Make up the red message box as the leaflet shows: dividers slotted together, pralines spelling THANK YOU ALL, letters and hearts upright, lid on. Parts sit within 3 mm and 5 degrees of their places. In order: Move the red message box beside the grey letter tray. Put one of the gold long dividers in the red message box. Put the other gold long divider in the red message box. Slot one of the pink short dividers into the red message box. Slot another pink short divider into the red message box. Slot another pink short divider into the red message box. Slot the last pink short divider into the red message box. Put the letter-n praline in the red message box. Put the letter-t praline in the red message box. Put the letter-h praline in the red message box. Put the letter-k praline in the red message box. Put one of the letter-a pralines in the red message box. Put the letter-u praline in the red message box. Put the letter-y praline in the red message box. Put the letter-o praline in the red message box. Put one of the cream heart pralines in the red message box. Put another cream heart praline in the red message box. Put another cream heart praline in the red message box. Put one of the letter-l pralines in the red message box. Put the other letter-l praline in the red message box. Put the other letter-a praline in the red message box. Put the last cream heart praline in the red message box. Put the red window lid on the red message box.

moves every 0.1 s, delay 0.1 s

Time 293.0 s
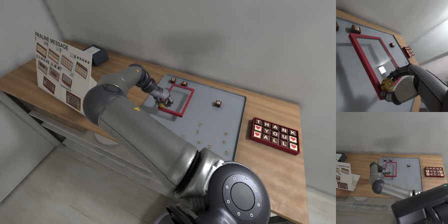C552 R497635367500600500599500489028t513519604i520559605m505559605r491535548e470560300 E454552

R548491482500484500500
R557497479500481499500
R562498478500480499500
R563499477500479499500
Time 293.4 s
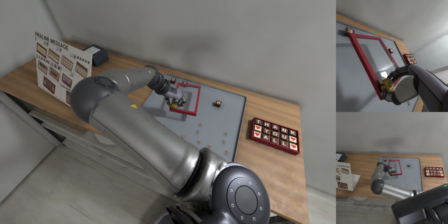C552 R512631362500600500600500507028t513519604i520559605m505559605r491536547e469551296 E454552

R564498477500479500500
R563499477500479500500
R563499477501479499500
R563499477501479499500
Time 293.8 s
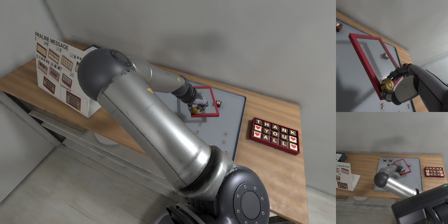C552 R538631353499600500593501536028t512519604i520559605m505559605r491536547e483535303 E454552

R562499477500479499500
R562499477500479500500
R562499477500478500500
R562499477501478500500
